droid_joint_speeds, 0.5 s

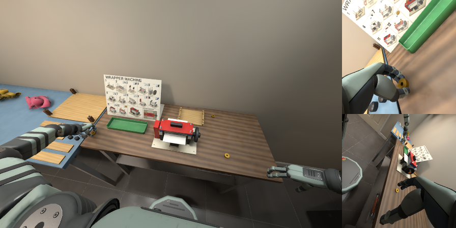R joints 117 105 81 117 84 -30 -136, 299 -391 189, 0 0 -100, 42 91 0, 79, tips 13 -7 104, 20 85 106, 5 85 105, -9 34 55. L joints 84 81 59 65 17 -14 -86, 445 614 15, -1 0 -100, -99 -10 1, 20, tips 13 -22 104, 20 -54 105, 5 -55 105, -8 -34 52. Torso joints 815. Base. Camera 130 15 686, 65 12 -75, 18 -98 0

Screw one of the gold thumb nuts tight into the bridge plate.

[0.00, 0.00, 0.00, 0.00, 0.00, 0.00, 0.00, 0.02, 0.000, 0.000, 0.000, 0.000, 0.000, 0.000, 0.000, 0.000, 0.000, 0.000, 0.000, 0.000, 0.33, 0.17, 0.10, 0.65, 0.40, 0.53, 0.07, 0.95, 0.000, 0.000, 0.000, -0.001, 0.000, 0.001, 0.000, 0.000, 0.000, 0.000, 0.000, -0.007, 0.000, 0.000, 0.000, 0.000]
